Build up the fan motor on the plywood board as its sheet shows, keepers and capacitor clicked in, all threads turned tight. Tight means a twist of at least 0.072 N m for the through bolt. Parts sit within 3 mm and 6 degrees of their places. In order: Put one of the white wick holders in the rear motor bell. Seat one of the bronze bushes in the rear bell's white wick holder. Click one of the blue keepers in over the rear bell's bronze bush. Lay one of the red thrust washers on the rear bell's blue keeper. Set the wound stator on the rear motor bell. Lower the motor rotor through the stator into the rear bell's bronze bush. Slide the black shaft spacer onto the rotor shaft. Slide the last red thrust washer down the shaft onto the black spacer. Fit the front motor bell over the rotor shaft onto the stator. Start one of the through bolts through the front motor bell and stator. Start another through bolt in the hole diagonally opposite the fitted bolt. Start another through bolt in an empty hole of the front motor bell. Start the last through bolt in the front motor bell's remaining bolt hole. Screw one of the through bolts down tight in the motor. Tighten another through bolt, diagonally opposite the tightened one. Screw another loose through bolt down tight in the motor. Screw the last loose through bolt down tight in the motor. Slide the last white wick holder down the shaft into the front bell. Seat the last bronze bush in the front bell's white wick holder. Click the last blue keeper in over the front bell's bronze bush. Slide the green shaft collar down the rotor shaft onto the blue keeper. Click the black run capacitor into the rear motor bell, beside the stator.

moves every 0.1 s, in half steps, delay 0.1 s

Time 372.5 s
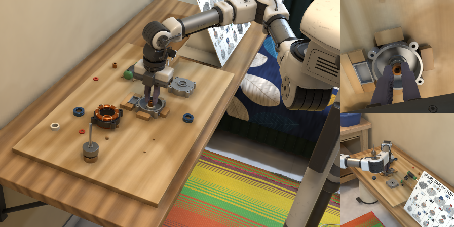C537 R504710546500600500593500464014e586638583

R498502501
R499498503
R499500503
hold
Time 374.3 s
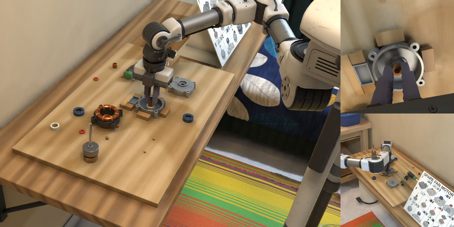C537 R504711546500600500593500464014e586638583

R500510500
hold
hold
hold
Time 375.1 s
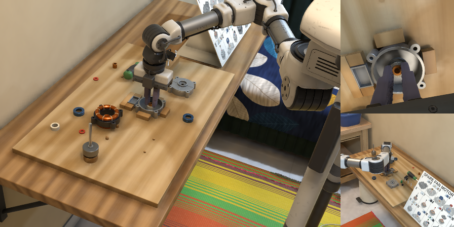C537 R504713546500600500593500464014e586639583

R500502500500500500500
hold
hold
hold
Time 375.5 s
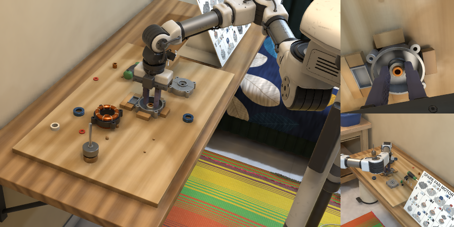C537 R504713546500600500593500464024e586639583

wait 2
R502480499
R505458497500500500524
R521448492
R541454488
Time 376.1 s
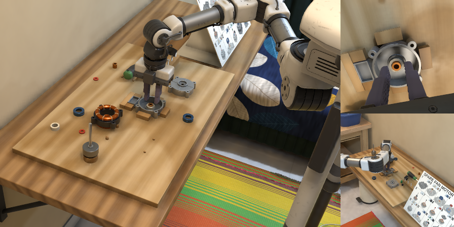C537 R505707546500600500593500464024e587637583

R569468479
R590482471e573488502
R595492468e577496502
R587500471
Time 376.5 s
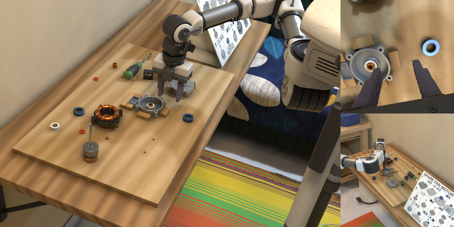C537 R521701541500600500593500464048e598632583

R566514478
R545526486
R525536490
R513538495
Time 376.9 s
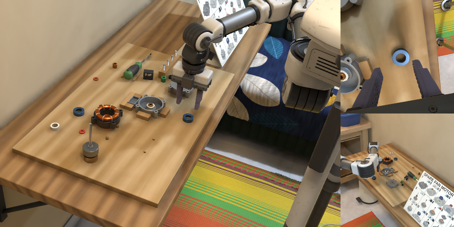C537 R533705537500600500593500464048e610633583

R505524497
R502508499
hold
hold
R498516501
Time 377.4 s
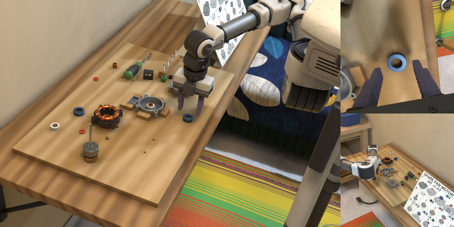C537 R534709536500600500593500464048e610635583

R499532503
R499536503
R500530500
hold
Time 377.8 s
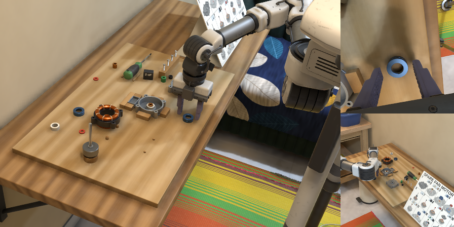C537 R534714536500600500593500464048e610637584

R500506500
hold
R500500500500500500460
R500500500500500500460
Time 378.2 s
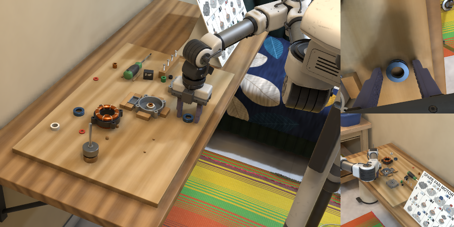C537 R534716536500600500593500464048e609639584

R500500500500500500460
R500500500500500500460
R500500500500500500490
R500500500500500500490
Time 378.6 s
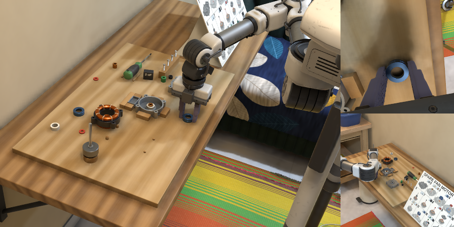C537 R534716536500600500593500464033e609638584

R500500500500500500490
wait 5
R500480500
R496460500
R478448506
R455446514
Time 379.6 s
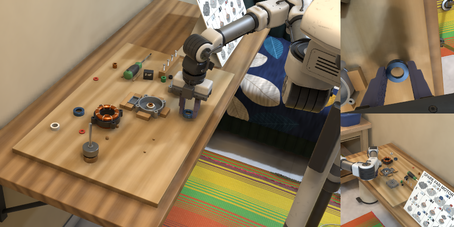C537 R533711537500600500593500464033e609636584

R426454524
R404466530
R401484529
R414500527
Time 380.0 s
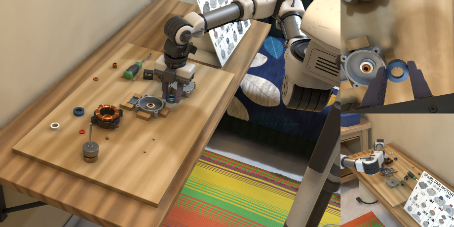C537 R517702542501600500593499464033e599633583

R439518522
R460530514
R479538508
R490536503
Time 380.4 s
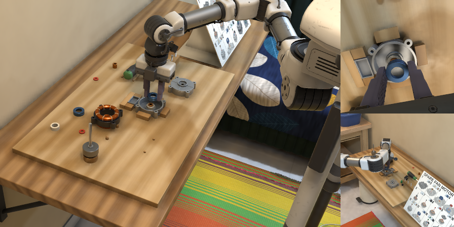C537 R505706545500600500593500464033e587635583

R498522501
R500508500
hold
hold
R501502502492500502500
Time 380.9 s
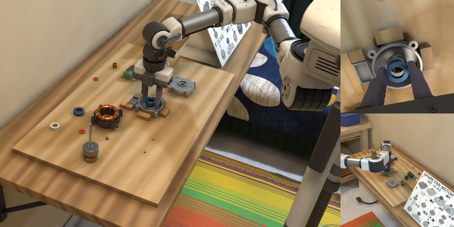C537 R504710545500600500593500464033e586638583

R501504502483500507500
R502506503480500509500
R501506502482500508500
R499506503487500505500
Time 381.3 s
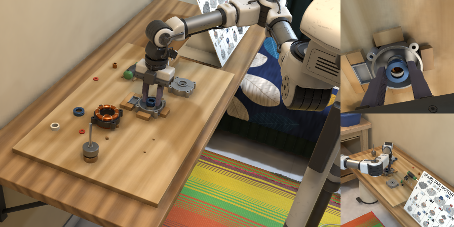C537 R505711546496600491593500464033e591642584

R500506500492500502500
R501504497496500500500
R500502496
R498502497502500499500
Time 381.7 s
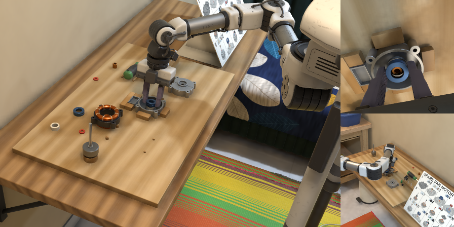C537 R505712546494598484593500464033e594645585

R498502497506500499500
R499500498511500496500
R500500500515500494500
R500502500515500494500
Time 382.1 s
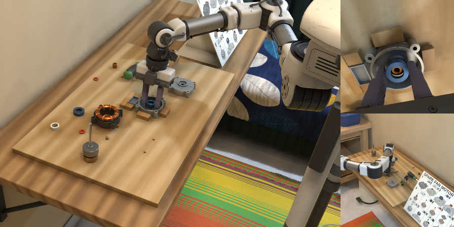C537 R504712545495599488593500463033e592644584

R500502500513500495500
R501502502511500496500
R499502503510500497500
hold
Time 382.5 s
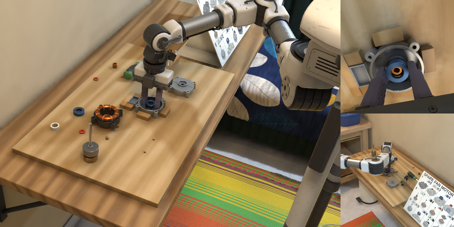C537 R504713545499600498593500464033e587640583

hold
hold
R500504500
R502506499
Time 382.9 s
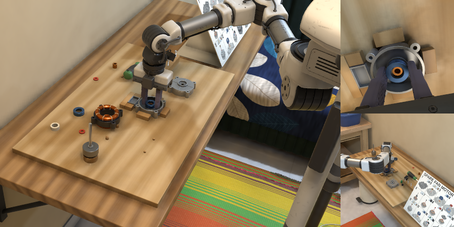C537 R504713546500600500593500464033e586639583

R500508500
R500508500
R500512500
R500514500
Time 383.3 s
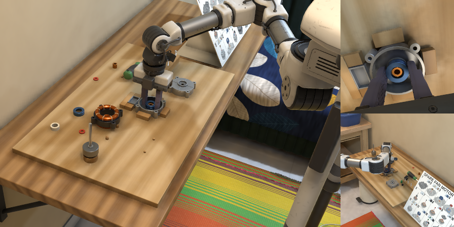C537 R504714546500600500593500464033e586639583

hold
hold
R500502500
hold
hold
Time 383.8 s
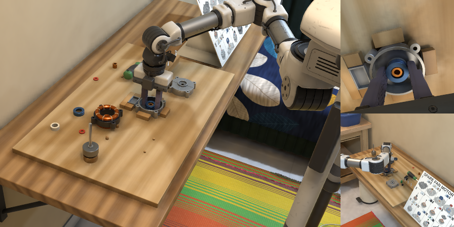C537 R504714546500600500593500464033e586639583

hold
R500500500
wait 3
R500500500500500500510
R500500500500500500508
hold
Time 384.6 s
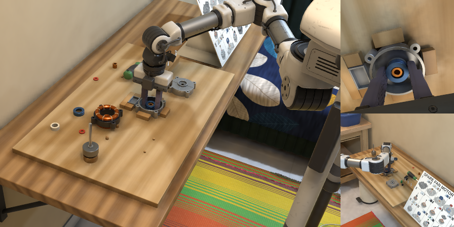C537 R504714546500600500593500464033e586639583

hold
hold
hold
R499484498
R495466496500500500491
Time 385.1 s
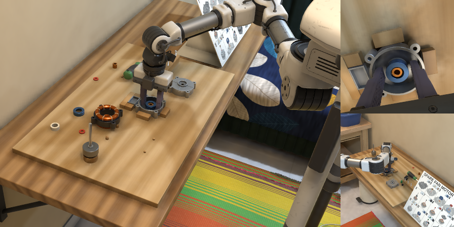C537 R504714546500600500593500464041e586639583

R481450488
R464446474
R437456455
R413468437
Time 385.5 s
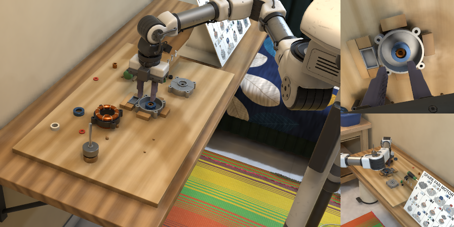C537 R499703542500600500593500464032e582635582

R397480426
R393488423
R391496424
R393500423
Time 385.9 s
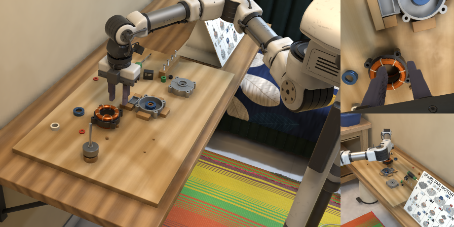C537 R478699526501600500593499464032e559634573

R401512428501500502500
R414524439
R442538460
R469548479
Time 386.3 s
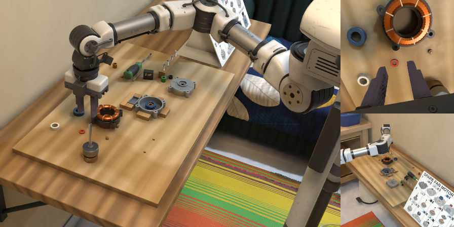C537 R458703512501600500593499464032e538637558

R488550495
R496544500
R501528502
R500510500
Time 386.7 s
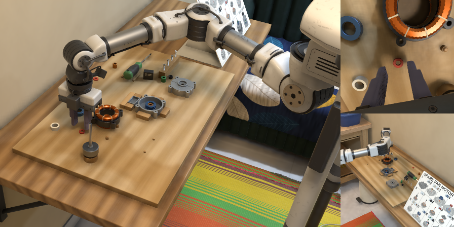C537 R456712510500600500593500464032e534642555

hold
hold
R503508501
R504518502
R504522502
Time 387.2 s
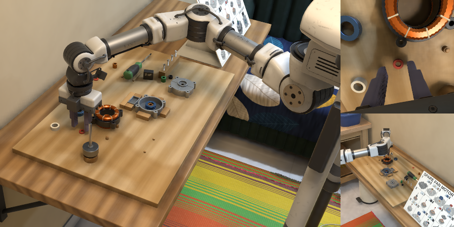C537 R456713510500600500593500464032e534643555

R503518501
R502510499
hold
hold
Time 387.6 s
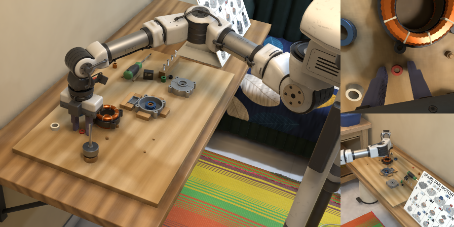C537 R457717511500600500593500464032e535645555

R500500500500500500468
hold
hold
hold
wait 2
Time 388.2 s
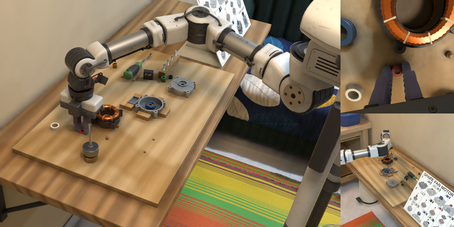C537 R457717511500600500593500464017e535645555

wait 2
R500478500
R501454502
R509430508
R523422517
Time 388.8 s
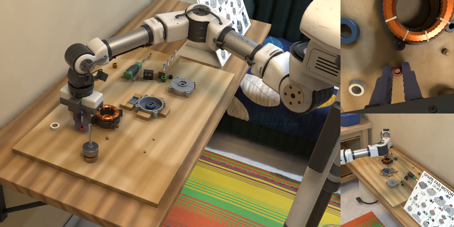C537 R457712511500600500593500464017e535642556

R551432535
R576454555
R596478569
R606492575
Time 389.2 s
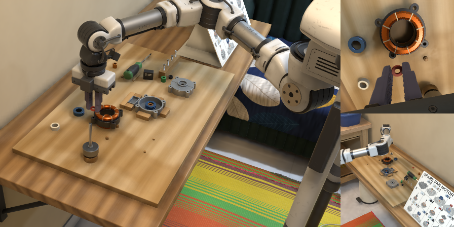C537 R466699518499600500593501464017e545634563

R610504578
R608510579
R600514574
R588518565
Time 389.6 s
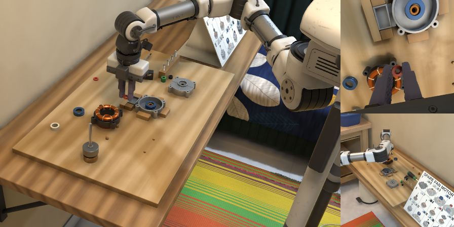C537 R489698534499600500593501464017e569632577

R565528545
R543536531
R523542517
R512542509
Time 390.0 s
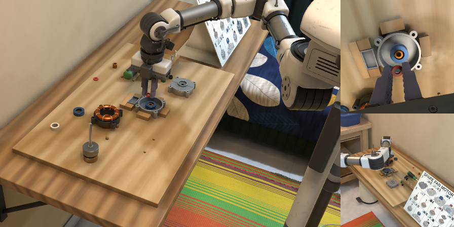C537 R503704544500600500593500464017e585634582

R505528504
hold
hold
hold
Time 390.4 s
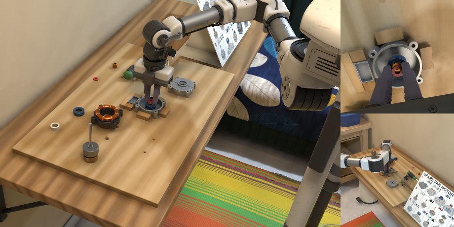C537 R504709546500600500593500464017e586636583

R499504498
R499510498
R500512500
R498508501
hold
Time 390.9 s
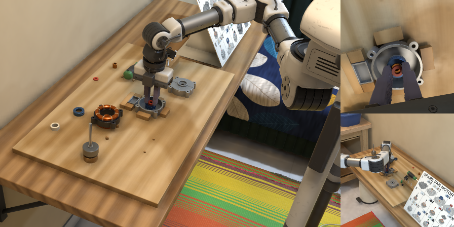C537 R504711545500600500593500464017e586637583

hold
R500500500
hold
R500500500500500500510
R500500500500500500508
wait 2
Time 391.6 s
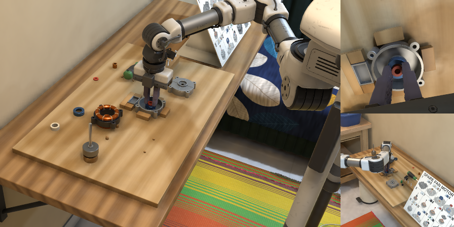C537 R504711545500600500593500464020e586637583

hold
hold
hold
hold
R496478498
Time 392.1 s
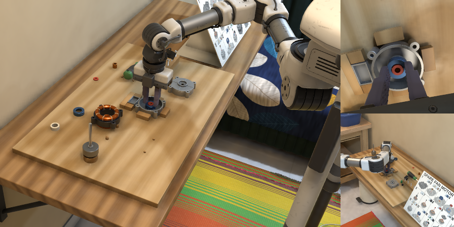C537 R504711545500600500593500464025e586637583

R489456493500500500540
R473446481500496500540
R454452469500492500540
R426462452500490500540
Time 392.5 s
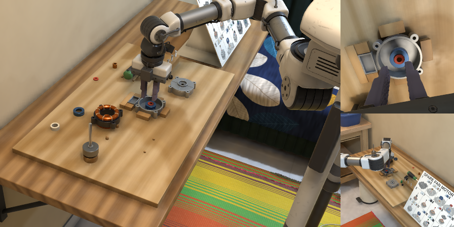C537 R502704544500600500593500465032e583634582

R409468442500488500540
R406474437500488500540
R414480443500488500500
R433496456500490500500
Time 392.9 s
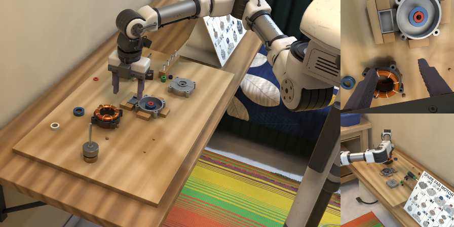C537 R484697532500600500596500472068e564632575

R451514468500492500500
R471530482
R486536492
R495526499
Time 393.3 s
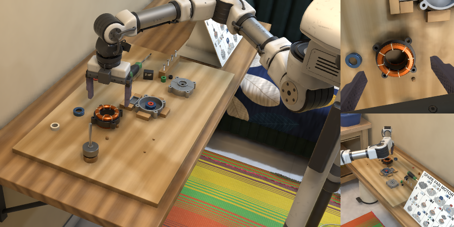C537 R473699525501600500597499478101e552634569

hold
hold
hold
R502516499500502500500
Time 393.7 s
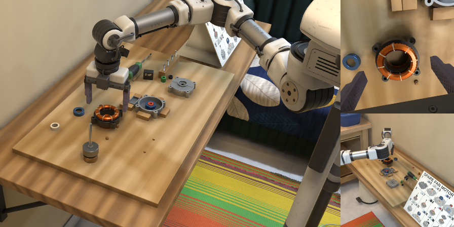C537 R473702525500600500597500478101e552636569

R502532499
R500540500500502500500
R500536500
R500532500
